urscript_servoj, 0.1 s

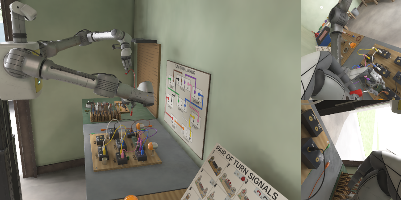R joints 72 26 -85 51 -33 74 16, 641 63 208, 16 69 -71, -97 22 0, 14, tips 15 29 135, 16 71 135, 7 47 81, -11 44 71. L joints 90 63 -71 99 126 -64 -56, 645 142 434, 18 -4 -98, 23 97 1, 0, tips 17 -38 134, 17 -61 135, 7 -48 68, -11 -47 60. Torso joints 885. Base. Camera 347 -1417 680, 28 92 -27, 96 -28 3
servoj([1.2552, 0.4620, -1.4899, 0.8902, -0.5759, 1.2958, 0.2715]) # right
rq_move(222) # right
set_thumb([0.015, 0.029, 0.135]) # right
set_index([0.016, 0.071, 0.135]) # right
set_middle([0.007, 0.047, 0.081]) # right
set_ring([-0.011, 0.044, 0.071]) # right
servoj([1.5790, 1.1004, -1.2420, 1.7238, 2.1963, -1.1114, -0.9757]) # left
rq_move(255) # left
set_thumb([0.017, -0.038, 0.134]) # left
set_index([0.017, -0.061, 0.135]) # left
set_middle([0.007, -0.048, 0.068]) # left
set_ring([-0.011, -0.047, 0.060]) # left
set_torso([0.885])
set_base([0.000, 0.000, 0.0000])

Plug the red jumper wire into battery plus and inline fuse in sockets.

servoj([1.2534, 0.4621, -1.4889, 0.8959, -0.5764, 1.2847, 0.2794]) # right
servoj([1.5934, 1.1596, -1.2365, 1.8533, 2.1804, -1.0519, -0.9324]) # left
set_thumb([0.018, -0.053, 0.129]) # left
set_index([0.020, -0.045, 0.129]) # left
set_base([0.000, 0.000, 0.0004])
